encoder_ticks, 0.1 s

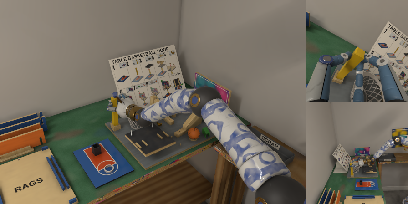R joints 12 74 25 64 -2 -30 66, 891 15 960, 97 4 -24, 4 -100 1, 14, tips 0 -21 145, 8 10 143, -3 11 140. Torso joints 584. Base. Camera -142 467 1657, 72 -45 -53, -53 -85 1
2187,2885,2329,2771,2027,1704,2803,14,0,-21,145,8,10,143,-3,11,140,584,0,0,2048

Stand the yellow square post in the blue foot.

2188,2857,2327,2786,2044,1712,2796,12,0,9,127,-12,-14,122,6,-13,127,585,0,0,2048
